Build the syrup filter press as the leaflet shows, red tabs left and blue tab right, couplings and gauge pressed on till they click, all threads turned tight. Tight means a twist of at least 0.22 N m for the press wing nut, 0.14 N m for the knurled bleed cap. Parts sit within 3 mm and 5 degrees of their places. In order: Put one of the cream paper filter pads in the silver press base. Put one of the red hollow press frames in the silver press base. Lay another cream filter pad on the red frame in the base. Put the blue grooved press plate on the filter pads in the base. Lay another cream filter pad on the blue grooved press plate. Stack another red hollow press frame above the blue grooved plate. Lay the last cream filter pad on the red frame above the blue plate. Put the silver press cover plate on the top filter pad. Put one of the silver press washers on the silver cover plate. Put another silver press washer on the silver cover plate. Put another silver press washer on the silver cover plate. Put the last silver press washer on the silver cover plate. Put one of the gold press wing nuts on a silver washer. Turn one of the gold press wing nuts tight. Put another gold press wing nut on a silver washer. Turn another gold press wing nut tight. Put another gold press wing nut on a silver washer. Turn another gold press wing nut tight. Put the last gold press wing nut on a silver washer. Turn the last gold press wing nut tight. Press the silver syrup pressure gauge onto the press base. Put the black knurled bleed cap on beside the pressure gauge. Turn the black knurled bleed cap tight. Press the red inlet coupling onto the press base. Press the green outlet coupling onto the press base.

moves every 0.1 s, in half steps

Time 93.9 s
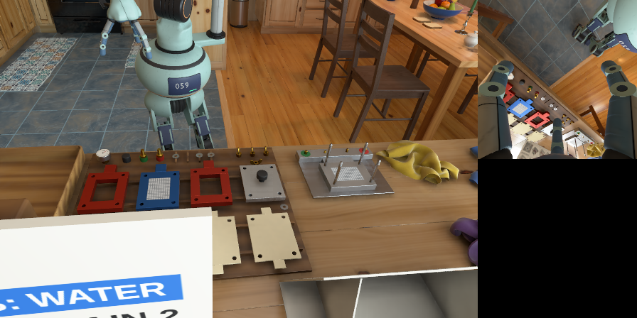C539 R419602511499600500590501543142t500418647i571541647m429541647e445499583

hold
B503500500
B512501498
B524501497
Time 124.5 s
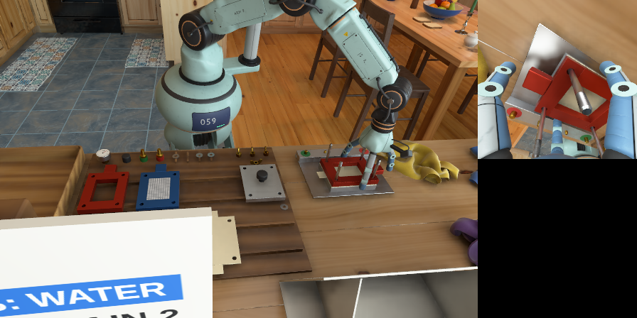C539 R602660441500600500401500487142t500422647i569539647m432539647e542549481

R500476500
R500450500
R500420500
R497400498
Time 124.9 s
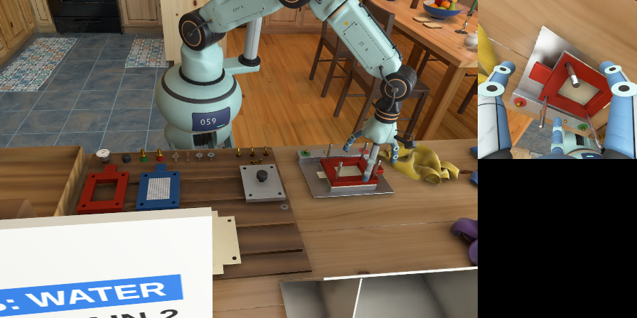C539 R602650441500600500401500487142t500421647i569540647m432539647e539543482

R478414489500492500500
R456438479500482500500
R426466462500470500500
R405490451502462501500
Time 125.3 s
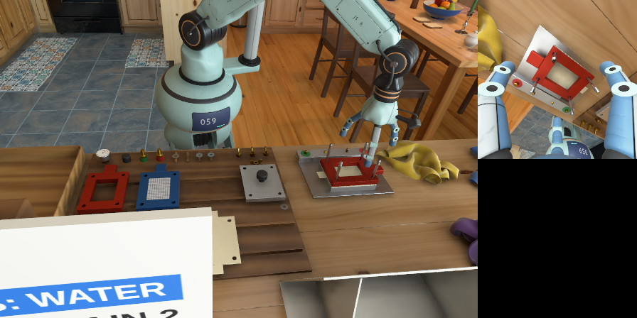C539 R593636436500600499403500475142t500421647i569540647m432539647e531533483

R392500445502458501500
R392500445500456500500
R390500444500456500500
R390502444500456500500
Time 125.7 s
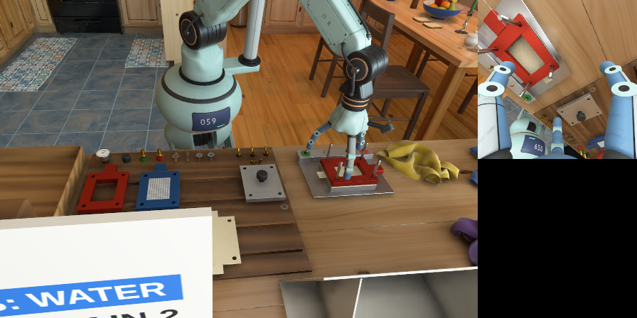C539 R569636424501600500417501445142t500421647i569540647m432539647e518527478

R392508445499456502500
R394516446499456502500
R394522446499456502500
R395526447500458500500
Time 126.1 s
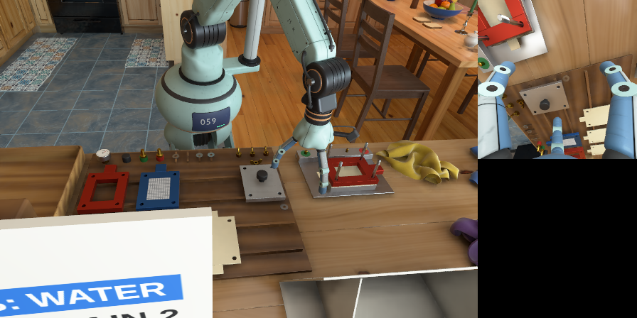C539 R545639412500600500439500420142t500421647i569540647m432539647e508526473

R395530447500458500500
R395532447499458502500
R395532447499456502500
R394530446497456500500
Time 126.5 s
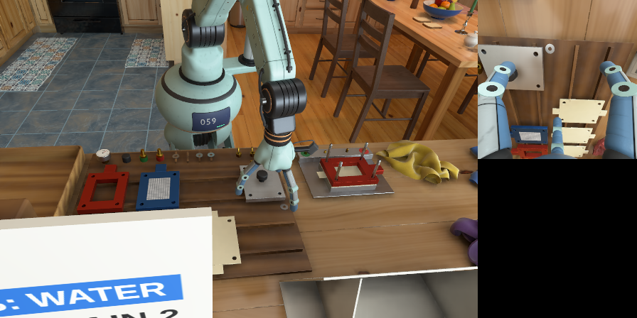C539 R522646401500600501468501405142t500421647i569540647m432539647e499529465

R396530445497458500500
R400530448499460502500
R408528454499462502500
R422522461499468502500
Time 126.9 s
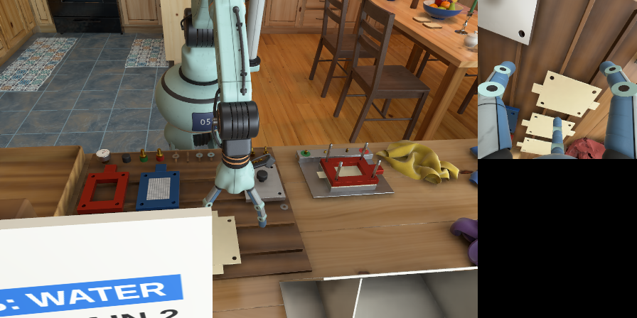C539 R500652389500600500498500400142t500421647i569540647m432539647e490536457

R442516471499476502500
R464510482500484500500
R483506490
hold
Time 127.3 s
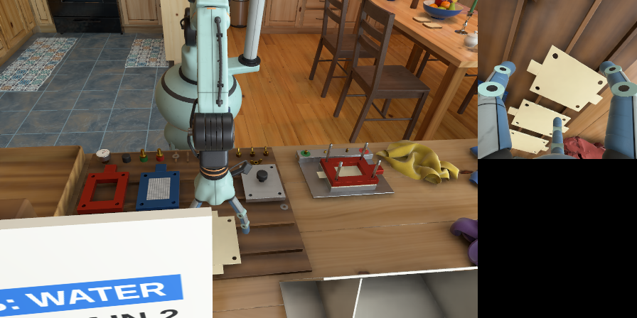C539 R491655385500600501511501401142t500421647i569540647m432539647e485540454

R500500500
hold
R500502500
R500516500
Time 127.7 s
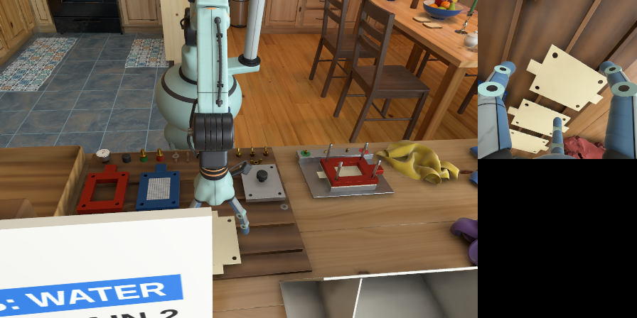C539 R491655385500600500511500401142t500421647i569540647m432539647e485540454

R500530500
R500536500
R498536499
R500532500
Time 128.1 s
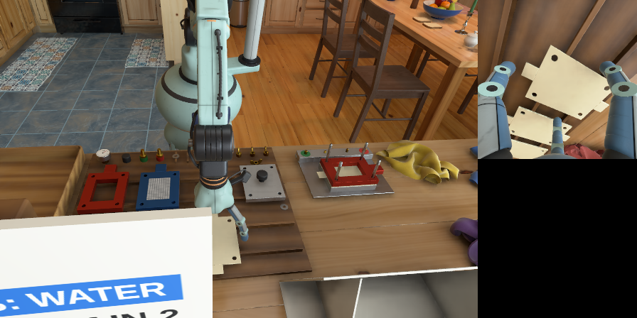C539 R490662385500600501511501401142t500421647i569540647m432539647e486544451

R500524500
R500512500
R500504500
hold
hold
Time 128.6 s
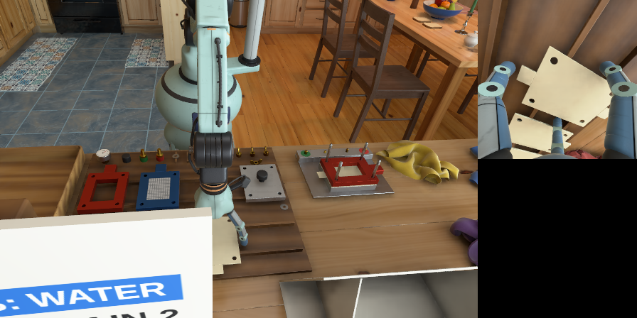C539 R490665385500600500511500401142t500421647i569540647m432539647e486546450

Rt500510500i491495500m509495500
Rt500503501i496498502m504498502
Rt500502499i498499499m502499499
Rt500501499i498499499m502499499
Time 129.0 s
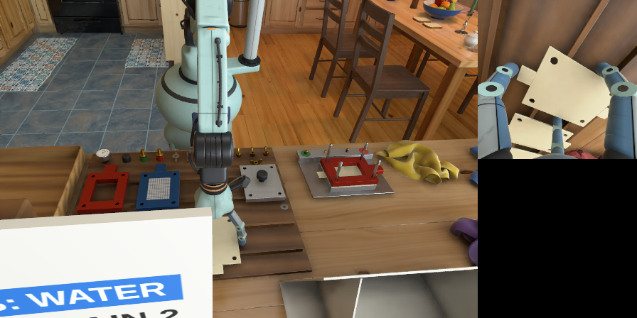C539 R490665385500600500511500401132t500425647i564537647m437537647e486546450

Rt500502499i498499499m501499499
Rt500503500i497498500m503498500
Rt500504500i501500500m499500500
Rt500502501i496497501m504498501
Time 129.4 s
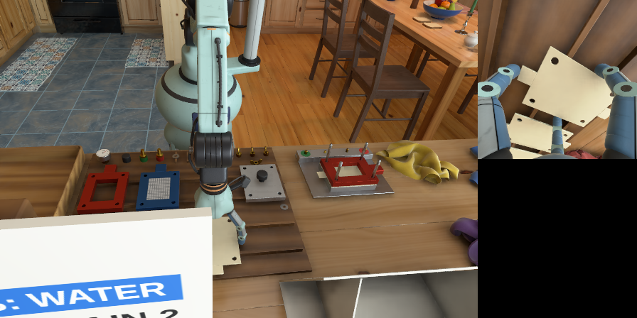C539 R490665385500600500511500401127t500430647i563536647m438536647e486546450

Rt500502501i495497501m505497501
Ri494497501m506497501
Rt500502500
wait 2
R500480500
